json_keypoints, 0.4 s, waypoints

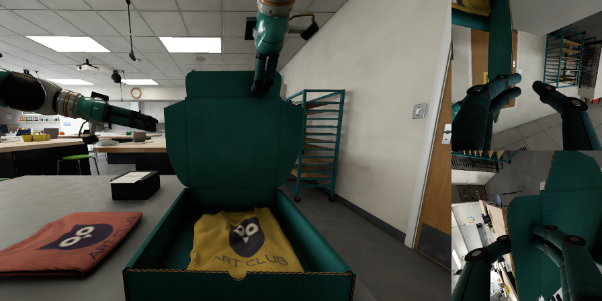R 594 -109 359, 84 -6 -55, -54 4 -84, 18, tips 0 -20 146, 12 16 147, -12 16 147. L 633 184 253, 42 -87 -26, 90 44 0, 16, tips 0 17 146, 12 -16 146, -12 -16 146. Base. Head -3 8. Camera 196 -5 240, 99 -5 -14, -5 -100 0
{"right": {"points": [493.5, -101.6, 424.6, 604.3, -109.4, 375.1, 583.4, -108.0, 343.0], "thumb": [0.0, -19.8, 146.5], "index": [11.5, 15.6, 146.7], "middle": [-11.5, 15.7, 146.8]}, "left": {"points": [582.5, 288.3, 284.2, 649.6, 192.1, 253.0, 617.1, 176.2, 253.2], "thumb": [0.0, 17.4, 145.6], "index": [11.5, -16.0, 146.4], "middle": [-11.5, -15.7, 146.5]}, "base": [0.0, 0.0, 0.000], "head": [-0.051, 0.140]}

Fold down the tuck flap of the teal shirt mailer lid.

{"right": {"points": [474.8, -100.4, 395.0, 591.2, -108.5, 364.3, 582.7, -108.1, 341.6], "thumb": [0.0, -13.3, 144.5], "index": [11.5, 15.1, 146.7], "middle": [-11.5, 15.6, 146.1]}, "left": {"points": [582.7, 288.2, 284.8, 649.8, 192.0, 253.7, 617.5, 176.2, 253.8], "thumb": [0.0, 17.8, 145.2], "index": [11.5, -16.2, 146.3], "middle": [-11.5, -16.1, 146.3]}, "base": [-0.1, 0.0, 0.000]}
